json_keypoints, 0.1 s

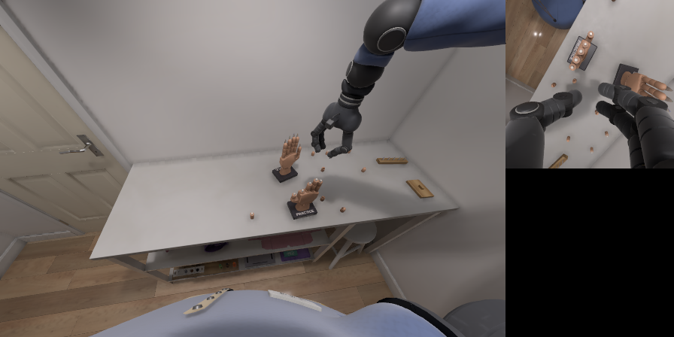R 606 -253 1194, 2 3 -100, 76 65 4, 22, tips 0 -23 177, 15 22 178, -15 21 179. Base. Camera 134 -4 1607, 67 3 -75, 4 -100 0
{"arm": {"points": [602.9, -256.1, 1314.3, 589.7, -266.1, 1193.7, 621.5, -239.0, 1195.2], "thumb": [0.0, -23.0, 177.0], "index": [15.2, 21.6, 178.3], "middle": [-15.2, 20.9, 178.7]}, "base": [0.0, 0.0, 0.000]}

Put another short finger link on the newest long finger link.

{"arm": {"points": [653.9, -284.7, 1313.9, 640.4, -295.7, 1193.4, 672.0, -268.4, 1194.6], "thumb": [0.0, -22.4, 176.9], "index": [15.2, 20.9, 178.3]}, "base": [-0.1, 0.0, -0.001]}
